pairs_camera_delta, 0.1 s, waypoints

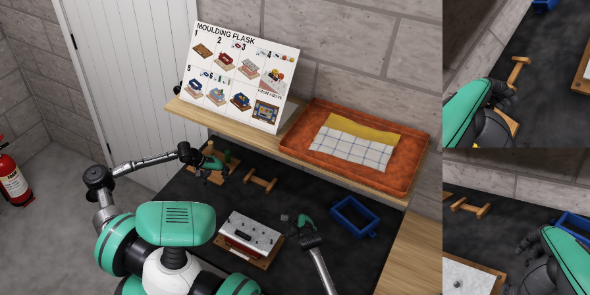R 251 297 1537, -37 41 83, 54 -63 56, 32, tips 15 14 124, 15 79 126, 6 44 74, -10 40 66, -21 39 60. L -23 136 1702, 4 72 70, -93 28 -23, 68, tips 15 -5 125, 21 -88 125, 4 -88 125, -13 -89 122, -27 -91 109. Base. Camera 2186, -4 -71 -70

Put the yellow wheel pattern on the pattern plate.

R: position x=+0 y=-1 z=+1 rotation rx=-0.6 ry=+0.2 rz=+0.1 grip=-1 thumb thumb_x=+0 thumb_y=+0 thumb_z=+0 index index_x=+1 index_y=+0 index_z=-1 middle middle_x=+0 middle_y=+0 middle_z=+0 ring ring_x=+0 ring_y=+0 ring_z=-1 little little_x=+0 little_y=+0 little_z=+0 | L: position x=-12 y=-35 z=+46 rotation rx=+0.9 ry=+5.5 rz=+5.0 thumb thumb_x=+0 thumb_y=+0 thumb_z=+0 index index_x=+0 index_y=+0 index_z=+0 middle middle_x=+0 middle_y=+0 middle_z=+0 ring ring_x=+0 ring_y=+0 ring_z=+0 little little_x=+0 little_y=+0 little_z=+0 | base forward=+0 left=+0 turn_left=+0.0
